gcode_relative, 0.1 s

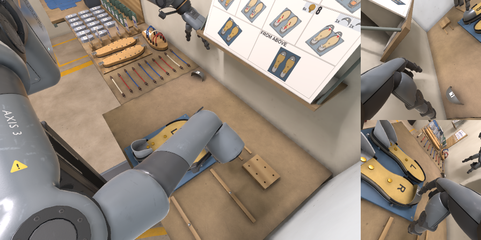R 422 -339 943, 24 -9 -97, 12 99 -6, 54, tips 16 -1 124, 28 94 125, 6 44 74, -13 40 66. L 652 79 1057, 21 5 -98, -37 93 -3, 66, tips 17 9 123, 29 -103 125, 6 -44 75, -13 -40 66. Base. Camera 198 -577 1529, 27 54 -79, 86 -51 -6

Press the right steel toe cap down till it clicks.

T1 G91 G1 X0.3 Y0.0 Z2.1 A0.0 B0.0 C0.0 S55.0
T2 G91 G1 X0.3 Y-0.8 Z-6.3 A0.0 B0.0 C0.0 S59.7
T2 M100 (thumb) 0.1 1.2 -0.5
